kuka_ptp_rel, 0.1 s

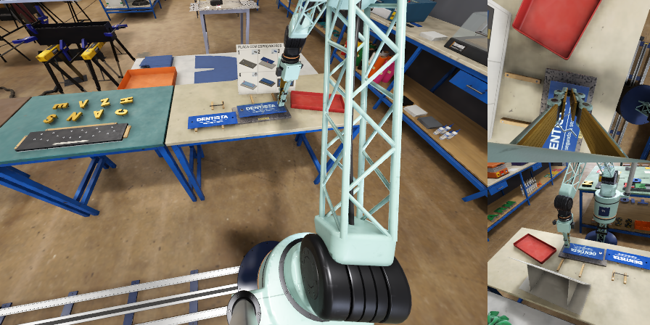R joints 11 48 83 0 49 -105, 909 -168 954, -1 0 -100, -100 -8 1, 9. Torso joints 146. Base. Camera 51 199 1565, 57 -9 -81, -15 -99 0

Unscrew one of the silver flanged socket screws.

PTP_REL {A1 0.01, A2 0.23, A3 -0.48, A4 0.04, A5 0.66, A6 -8.72}
GRIP(0.2)
